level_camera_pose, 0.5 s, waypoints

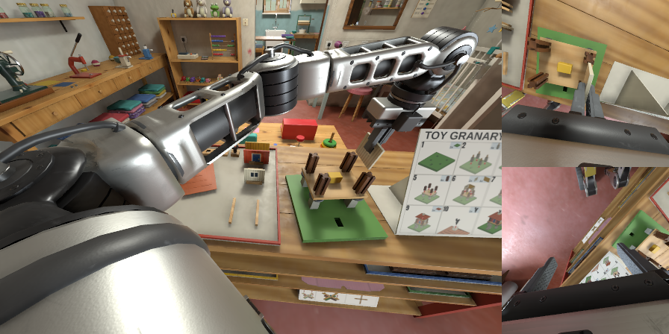R 362 95 -7, 0 100 0, -73 0 69, 110. L 317 258 357, -1 100 9, 100 0 4, 5. Base. Head 43 43. Camera 480, 0 68 73, 100 0 0
R591524248500600500427500569110 L579564339499600509600500504005 B500500500 E500500

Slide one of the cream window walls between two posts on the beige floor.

L579567339499600508600501504000
